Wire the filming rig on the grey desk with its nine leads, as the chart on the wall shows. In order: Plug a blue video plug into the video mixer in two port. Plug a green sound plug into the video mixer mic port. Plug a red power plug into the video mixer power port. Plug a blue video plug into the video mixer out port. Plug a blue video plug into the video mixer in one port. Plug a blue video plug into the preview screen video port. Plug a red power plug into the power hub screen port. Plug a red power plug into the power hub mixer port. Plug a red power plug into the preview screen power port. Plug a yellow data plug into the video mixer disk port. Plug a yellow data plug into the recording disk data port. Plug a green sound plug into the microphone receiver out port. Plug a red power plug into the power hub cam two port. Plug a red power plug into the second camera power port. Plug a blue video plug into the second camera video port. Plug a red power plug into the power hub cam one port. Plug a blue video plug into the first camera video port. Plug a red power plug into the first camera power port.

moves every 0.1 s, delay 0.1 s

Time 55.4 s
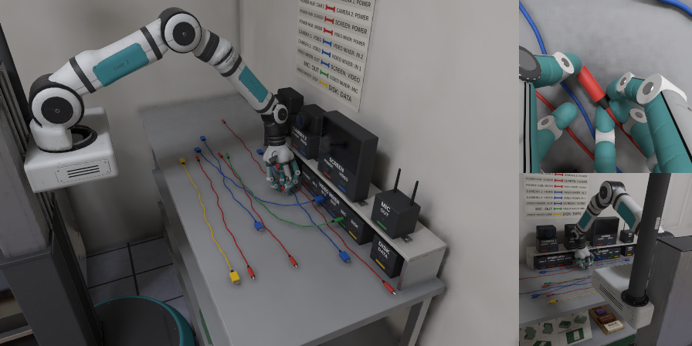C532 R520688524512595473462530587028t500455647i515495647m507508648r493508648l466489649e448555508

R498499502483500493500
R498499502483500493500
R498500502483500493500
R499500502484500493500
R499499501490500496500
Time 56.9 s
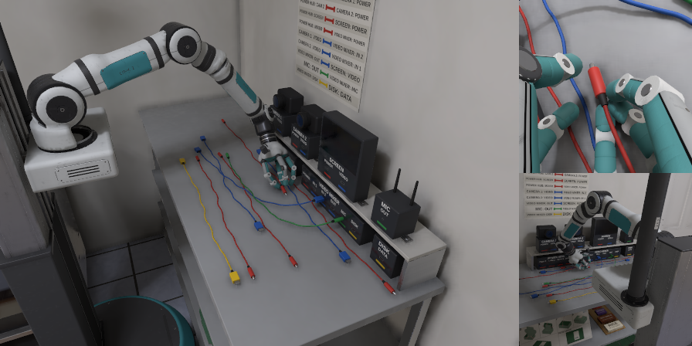C532 R520687526526576440470565569026t500456647i513496647m506507647r494507647l470490648e445567522

Rl508503500
Rl509503500
Rl510503499
Rl511504498
Rl512504496
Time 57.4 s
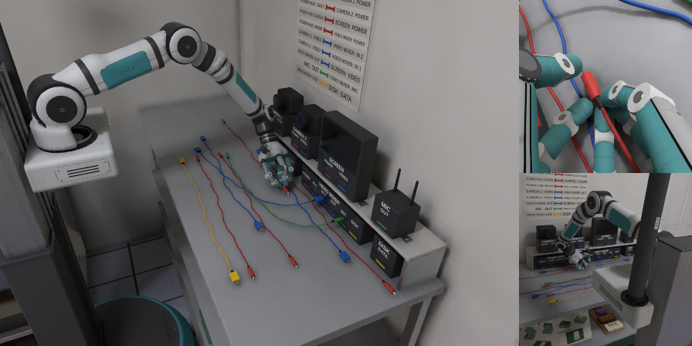C532 R520687525526576440470565569028t500456647i507496646m506509648r493508648l483494649e445567522

Rl513504495
Rl514505494
Ri495503497l515505492
Ri491504495
Ri487506492
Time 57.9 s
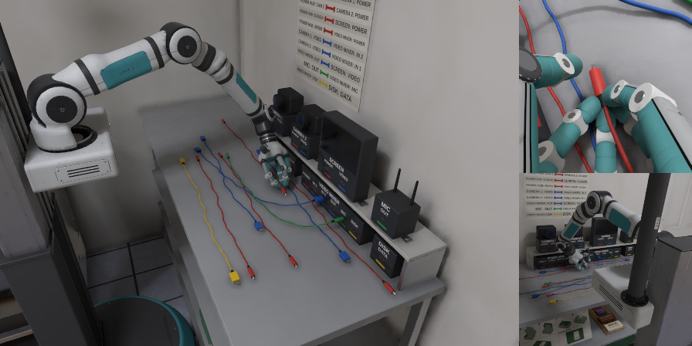C532 R520687525526576440470565569029t500456647i509497646m507510649r494509648l490497648e445567522

Ri485506491
R499498499499500499500i484506489
R499496499i483505488
R499493500500498500500
R499489501500496500500
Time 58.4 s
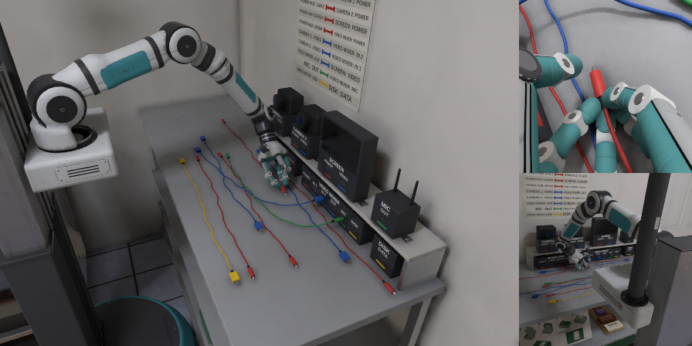C532 R520686526527575439470566569030t500456647i507498646m507511649r493510648l489497648e444567522

R497483502499494500500
R494478503499492500500
R481480499500492500500
R469485492500493500500
R464488489500495500500
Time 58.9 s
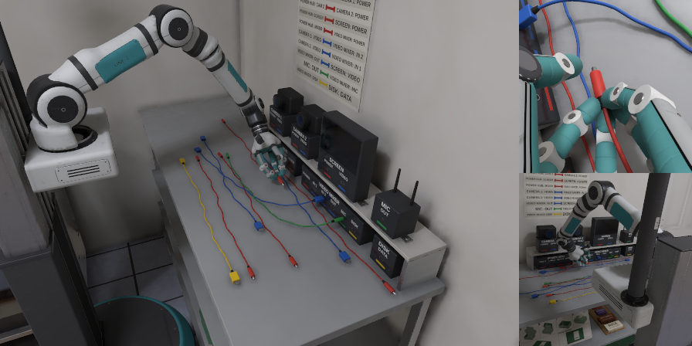C532 R514677526535574443461567564030t500456647i507498646m507511649r493510648l489498648e440555521

R463489489500495500500
R463489490500495500500
R465490490500496500500
R478494493
hold
